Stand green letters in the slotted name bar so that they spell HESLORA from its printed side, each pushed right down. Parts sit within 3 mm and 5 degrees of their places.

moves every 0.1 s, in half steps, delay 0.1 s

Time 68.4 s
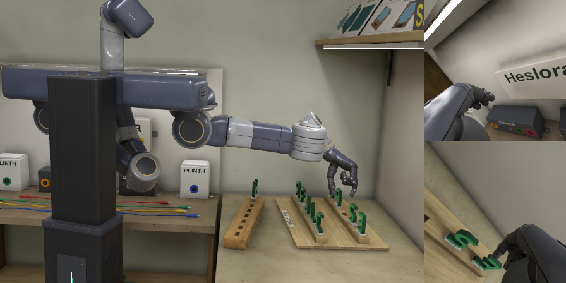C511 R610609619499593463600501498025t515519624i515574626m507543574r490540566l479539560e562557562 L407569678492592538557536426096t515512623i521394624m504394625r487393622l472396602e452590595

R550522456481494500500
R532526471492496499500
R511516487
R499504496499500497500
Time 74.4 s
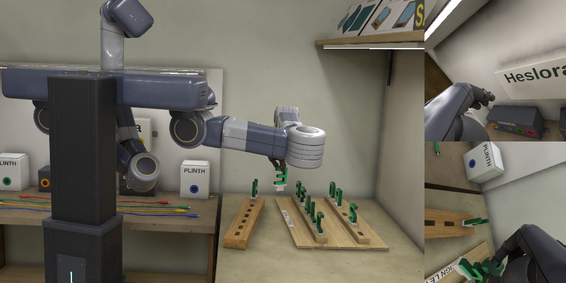C511 R558597655537589526444500583002t516533625i516556626m507544566r490542559l478541553e558558545 L407569678492592538557536426096t515512623i521394624m504394625r487393622l472396602e452590595

R459506526500462500500e509522533
R461508526500464500500e509524535
R462510525500464500500t500507498i501494498e508522537
R462514525500462500500e507522539
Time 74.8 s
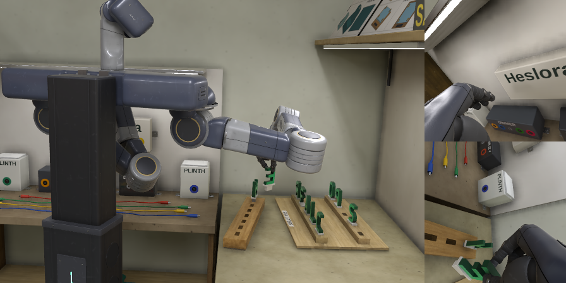C511 R551599660530589534425500567002t516533625i516556626m507544566r490542559l478541553e559561551 L407569678492592538557536426096t515512623i521394624m504394625r487393622l472396602e452590595

R464518523501462498500e505524544
R467522522501464498500e504524544
R470526519502464501500e502522543
R475532517500466500500e499526538
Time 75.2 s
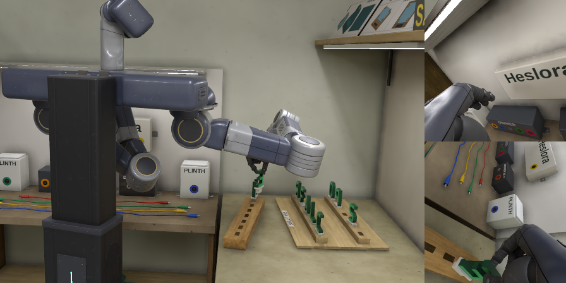C511 R542605666518589542408500540002t516534624i517556626m507544566r490542559l478541553e561567562 L407569678492592538557536426096t515512623i521394624m504394625r487393622l472396602e452590595

R481534510500472500500e498522535
R487532508500478500500
R492532504500488500500
R493530502
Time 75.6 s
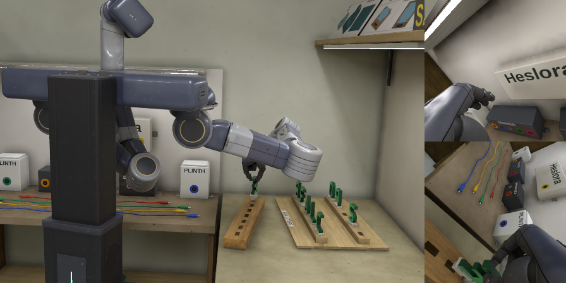C511 R540613669510589544403499524002t516534624i517556626m507544566r490542559l478541553e560572567 L407569678492592538557535426096t515512623i521394624m504394625r487393622l472396602e452590595

R496516499501500498500
hold
hold
R498498499
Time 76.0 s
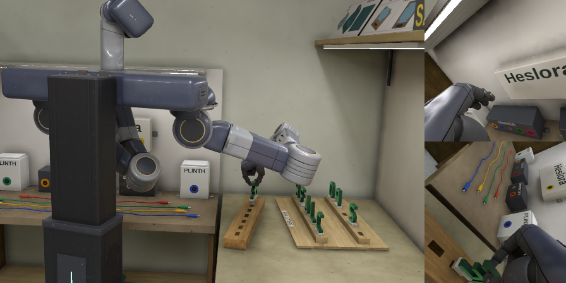C511 R539615669511589545403500524002t516534624i517556626m507544566r490542559l478541553e560574567 L407569678492592538557536426096t515512623i521394624m504394625r487393622l472396602e452590595

hold
R495500496503500499500
R494502494506502500500
R493504495
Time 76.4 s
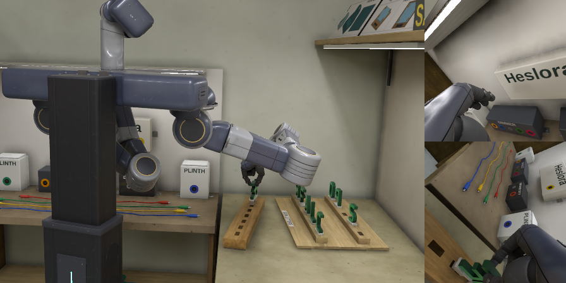C511 R539615669511588546403500524002t516534624i517556626m507544566r490542559l478541553e559575566 L407569678492592538557535426096t515512623i521394624m504394625r487393622l472396602e452590595

R494504498
R496508499
R498512499
R498508499
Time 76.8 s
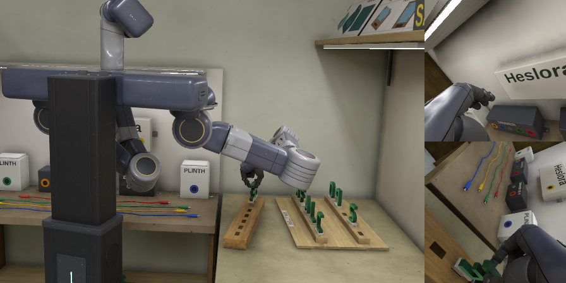C511 R539617669511588547403499525002t515534624i517556626m507544566r490542559l478541553e558576565 L407569678492592538557536426096t515512623i521394624m504394625r487393622l472396602e452590595

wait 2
Rt501503499i500497499
R499500497t501500500i500499500
R499498497t500498500i500501500
R499492497t500497500i500503500
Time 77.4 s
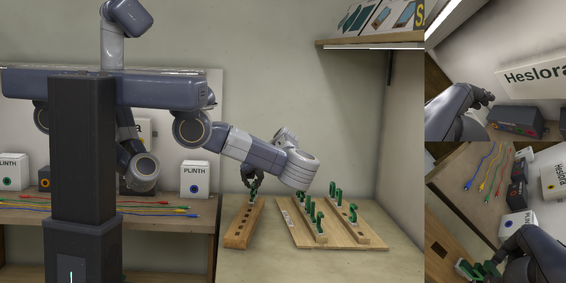C511 R539618668511588547403499525003t515533624i516557626m507544566r490542559l478541553e558576565 L407569678492592538557536426096t515512623i521394624m504394625r487393622l472396602e452590595

R503478497498502499500t500496500i500504500
R508462494497508501500t500493500i499509500m500500502r500500502l500500501e510470497
R514464490493520502500t500487500i499515500m500500505r500499504l500500502e508468488
R522474487490530503500t500491500r500499505e506472483
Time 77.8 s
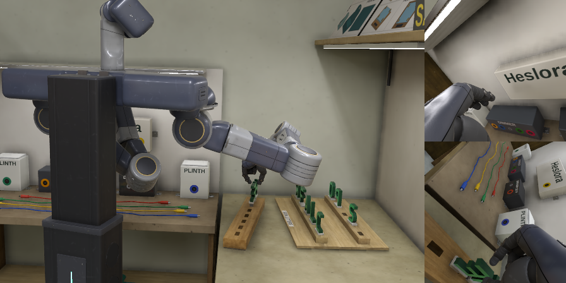C511 R541612668513589545404499529012t515527624i516564626m507544567r490541560l478541554e559573565 L407569678492592538557536426096t515512623i521394624m504394625r487393622l472396602e452590595

R524482485490534505500m500500505r500498503l500500502
R528486487490534505500r500500502
R528490487487534506500r500500502l500500502
R528492487489536507500m500500501
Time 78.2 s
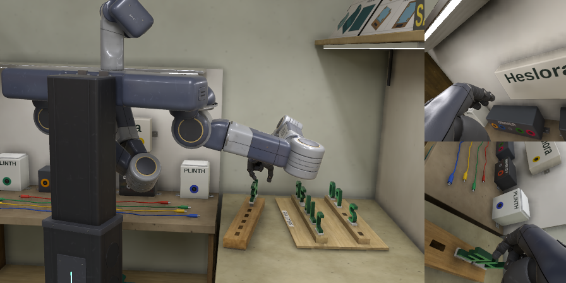C511 R548609664520593531417499555025t515519624i515574626m507543573r490540565l478541557e561567560 L407569678492592538557536426096t515512623i521394624m504394625r487393622l472396602e452590595

R529492485491536507500l500500502e502476484
R529492483491534507500l501499502
R531492484491534507500
R531496485490536509500
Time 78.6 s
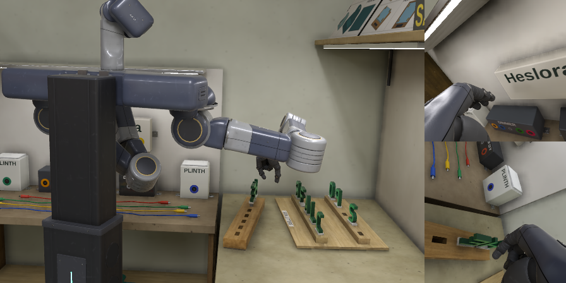C511 R555608660521596519434500575025t515519624i515574626m507543574r490540566l479540559e561562556 L407569678492592538557536426096t515512623i521394624m504394625r487393622l472396602e452590595

R531496485492536510500
R531496484494534511500e499482485
R531496484494534511500
R531496484494536511500
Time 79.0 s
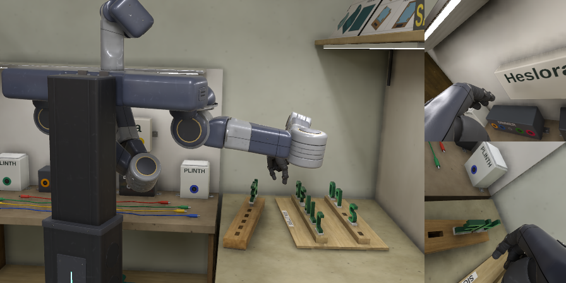C511 R562608657516598508457500590025t515519624i515574626m507543574r490540566l479540559e561558554 L407569678492592538557536426096t515512623i521394624m504394625r487393622l472396602e452590595

R531496484496536511500
R531496484496534511500
R531496484496534511500e498488489
R531498484498536512500e498484489
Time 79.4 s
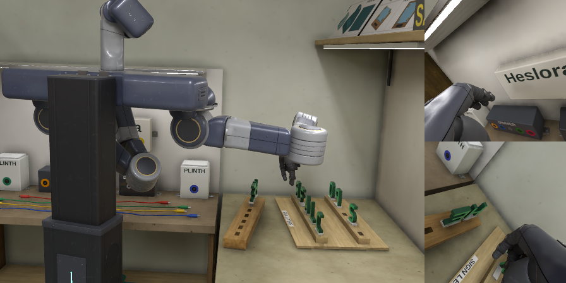C511 R569607654509600502479500598025t515519624i515574626m507543574r490540566l479540559e560557551 L407569678492592538557536426096t515512623i521394624m504394625r487393622l472396602e452590595

R531498484500536513500
R532498482500534511500
R532496482500534511500
R532498482500534513500
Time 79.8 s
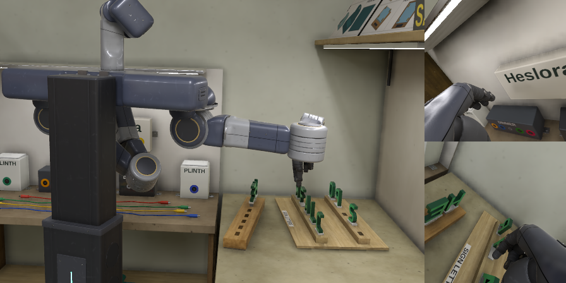C511 R577607649499600501509500600025t515519624i515574626m507543574r490540566l479540559e559555548 L407569678492592538557536426096t515512623i521394624m504394625r487393622l472396602e452590595

R532498482502536513500e497492490
R532498482502536511500e496490488
R532498482505534510500e495496485
R530500481505534510500e495496485
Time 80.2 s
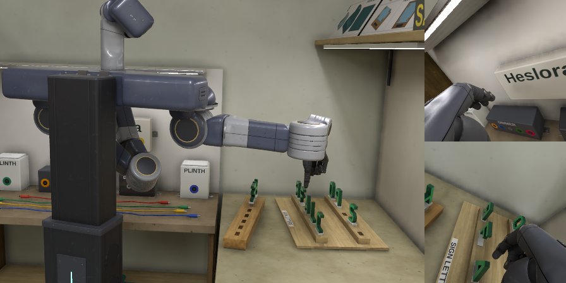C511 R584607646490599504535500594025t515519624i515574626m507543574r490540566l479540559e558553545 L407569678492592538557536426096t515512623i521394624m504394625r487393622l472396602e452589595

R531500479505536510500
R533498480507536511500
R532498482507534511500
R531500479507534509500
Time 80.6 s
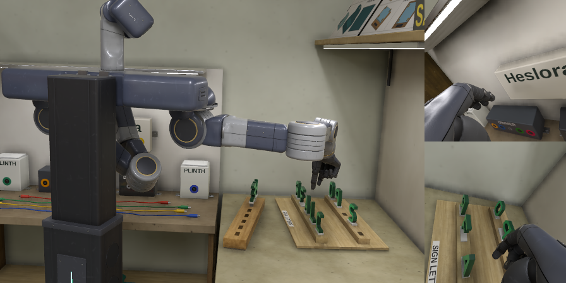C511 R591607643484598511556500583025t515519624i515574626m507543574r490540566l479540559e557553542 L407569678492592538557536426096t515512623i521394624m504394625r487393622l472396602e452590595

R530500481507534509500e496492488
R530500481507536509500
R531500479510536508500
R529500478511534506500
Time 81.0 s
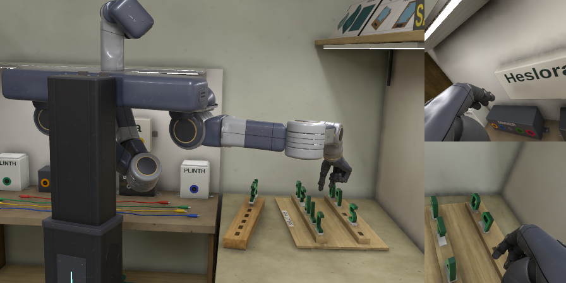C511 R599608639481595523578500562025t515519624i515574626m507543574r490540566l479540559e555552538 L407569678492592538557536426096t515512623i521394624m504394625r487393622l472396602e452589595

R529502478511534506500
R528502480511536506500
R528502480511536506500e498494493
R528502480511536504500
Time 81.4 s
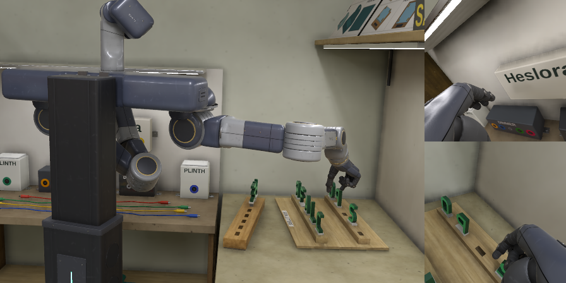C511 R606608635484592536592500539025t515519624i515574626m507543574r490540566l479540559e554552536 L407569678492592538557536426096t515512623i521394624m504394625r487393622l472396602e452589595

R528504480512536502500
R526506482514534503500
R526506480514534503500
R526508480512532502500
